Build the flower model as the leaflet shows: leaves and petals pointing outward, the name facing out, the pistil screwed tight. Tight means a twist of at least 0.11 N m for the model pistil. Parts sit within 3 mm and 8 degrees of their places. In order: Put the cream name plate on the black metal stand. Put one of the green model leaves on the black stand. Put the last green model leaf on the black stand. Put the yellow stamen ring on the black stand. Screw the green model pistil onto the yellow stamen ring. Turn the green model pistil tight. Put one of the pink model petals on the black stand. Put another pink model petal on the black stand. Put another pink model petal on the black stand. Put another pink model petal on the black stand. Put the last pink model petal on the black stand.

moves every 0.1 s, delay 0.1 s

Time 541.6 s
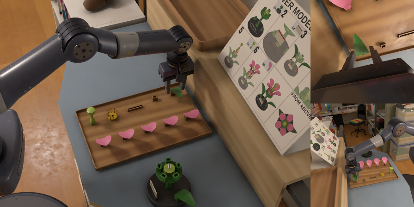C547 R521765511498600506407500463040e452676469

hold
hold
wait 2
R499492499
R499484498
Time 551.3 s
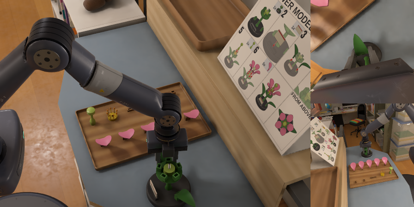C547 R512761430500600500600500510036e447647429

hold
hold
hold
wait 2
R499492500
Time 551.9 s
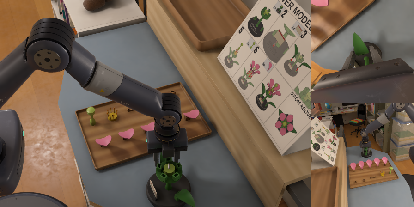C547 R512761430500600500600500510046e447648429

R499485501
R496481505
R492481510
R482484522
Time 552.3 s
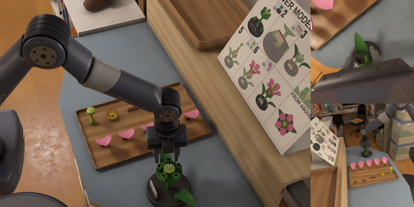C547 R512756431500600500600500510046e444645430

R473490534500501500506
R466497541500503500500
R463502544500503500500
R463504545500503500500
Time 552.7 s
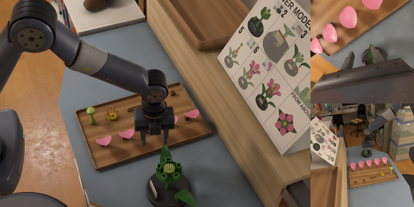C547 R501751445500600500600500507052e437638436

R463504545501503500500
R462505546501503500500
R463505545501503500500
R463505544501503500500
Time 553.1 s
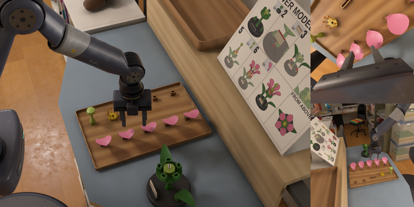C547 R485754464501600500600499503052e429633446

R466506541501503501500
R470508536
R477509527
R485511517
